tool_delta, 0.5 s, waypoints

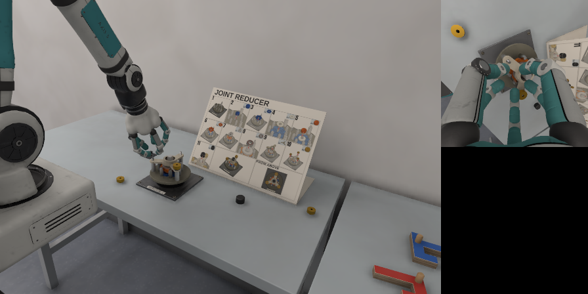R -186 426 863, 18 93 33, 97 -10 -23, 36, tips 0 -26 147, 25 -8 146, 15 21 146, -15 21 146, -25 -8 147. Base. Camera 565, 2 43 90, 100 -5 0

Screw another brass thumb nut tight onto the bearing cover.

R495439502508502386500t500500500i500500500m500500500r500499500l500500500 B500500500
